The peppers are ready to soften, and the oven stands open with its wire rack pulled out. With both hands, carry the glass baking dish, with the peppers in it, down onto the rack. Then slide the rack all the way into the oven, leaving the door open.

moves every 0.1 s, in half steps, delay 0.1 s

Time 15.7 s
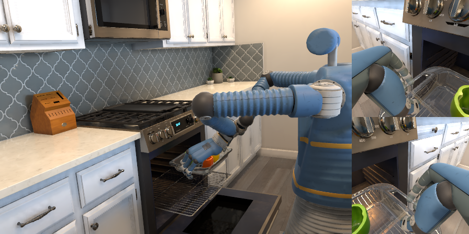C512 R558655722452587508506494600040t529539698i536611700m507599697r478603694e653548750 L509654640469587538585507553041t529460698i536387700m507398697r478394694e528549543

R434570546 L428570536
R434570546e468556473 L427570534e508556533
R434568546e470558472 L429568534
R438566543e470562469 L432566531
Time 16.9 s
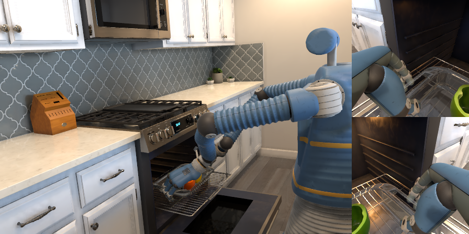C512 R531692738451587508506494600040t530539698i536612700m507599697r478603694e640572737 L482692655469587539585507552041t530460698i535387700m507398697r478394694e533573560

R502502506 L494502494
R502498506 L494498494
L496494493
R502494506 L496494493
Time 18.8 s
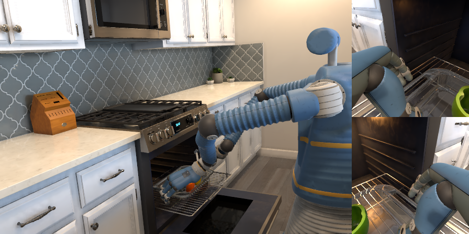C512 R531695739451586510505491600086t527517698i537631700m507627700r478627694e639574736 L481695655468586539585509552087t527483698i536369700m507372699r478371694e534575561

R502494499t500502500i500499500
R505490497 L505490497
R508482495 L510480493t500499500
R518468491 L518464488
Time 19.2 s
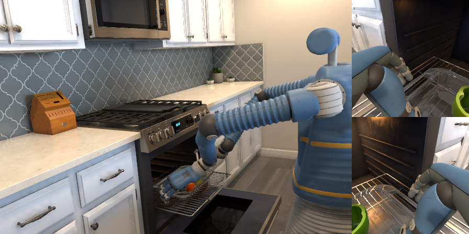C512 R531695739451586510505491600086t526519698i537631700m507630700r478631694e639573736 L481695655468586539585509552086t526481698i537369700m507370699r478369694e534574561

R525454486e514482517 L527450482
R533444478 L535438477e488470474
R539442472502498499500 L540432469496502498500e486462464
R545444459505494497500 L538432456492504496500
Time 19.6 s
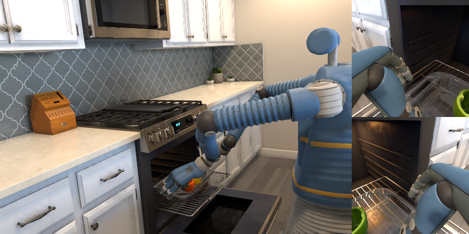C512 R536687736450586510505491599085t526519698i537630700m507630700r478631694e642569740 L486686651467586539585509552085t526481698i537369700m507370699r478369694e532569557

R550454445507490493500 L537436440486508493500
R557464427511484491500 L537442421481510489500
R562474412514480488500 L536444409477514487500
R567480401517478486500 L536446402474514486500
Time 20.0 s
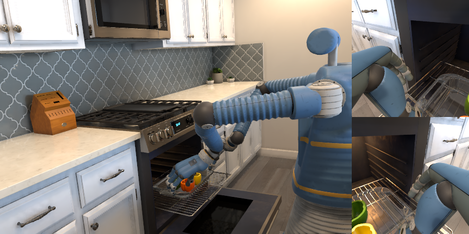C512 R545679726453587511497486599085t526519698i537630700m507630700r478631694e643562742 L493675640472590533588510547085t526481698i537369700m507370699r478369694e529559547

R567484398517478486500e468496473 L536446402471514485500e493436428
R569486397519476485500e465500468 L533452409472514487500e499444436
R567486398519476485500e463500465 L529456421475512488500
R567486398519476485500e458502458 L523468440482508490500
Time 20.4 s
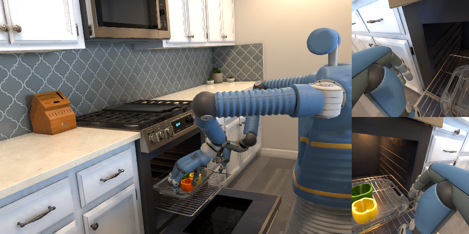C512 R558676708458589515482475595085t526519698i537630700m507630700r478631694e638560738 L500666622482596520593510537085t526481698i537369700m507370699r478369694e528546533

R566488400516476485500 L516476459487506494500
R560502401516476485500 L510488479492502496500
R549518403516476485500
R533540409516476485500 L502496499
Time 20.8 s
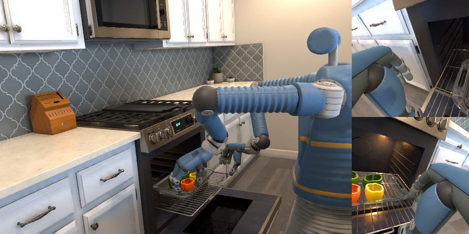C512 R568674693462590519467467589085t526519698i537630700m507630700r478631694e630561730 L502663615486598515594509533085t526481698i537369700m507370699r478369694e528540526

R522558414518476483500
R513570417517476486500
R508576421517478486500
R504578423516478487500
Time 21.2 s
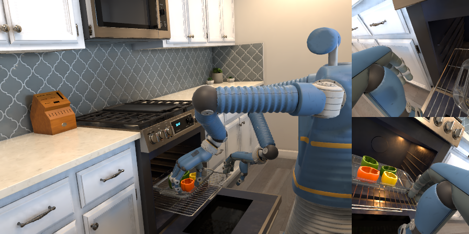C512 R572684677467591525451461578085t526519698i537630700m507630700r478631694e620568715 L502663614486598514594508533085t526481698i537369700m507370699r478369694e528540527

R502578430514480488500e461540401
R496576443511484491500e469534408
R490570459506488494500
R485564474
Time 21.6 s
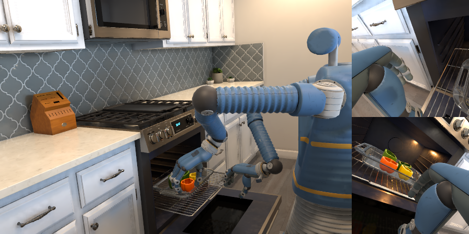C512 R572701663470590531439457566085t526519698i537630700m507630700r478631694e613578696 L502663614486598514594508533085t526481698i537369700m507370699r478369694e528540527

R483554485499496498500
R487540492
R491524497
R497510499
